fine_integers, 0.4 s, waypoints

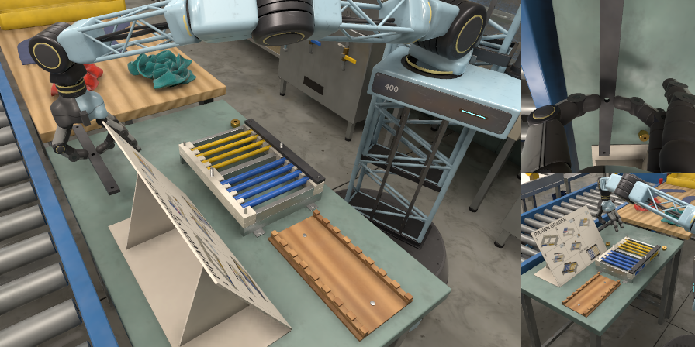R 727 -594 818, -4 1 -100, -94 34 4, 18, tips 0 -23 158, 30 100 174, 0 18 161, -30 99 173. Base. Camera 1130 180 1415, -65 -42 -63, -58 81 5
72697,-59437,81843,17920,-25430,-450,1795,0,-2336,15819,3034,9976,17435,0,1788,16076,-3034,9948,17333,0,0,0

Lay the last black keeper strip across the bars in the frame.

68417,-58152,87781,17917,-25428,-469,311,0,-1537,15397,3034,9443,17625,0,517,15436,-3034,9416,17635,5,0,1
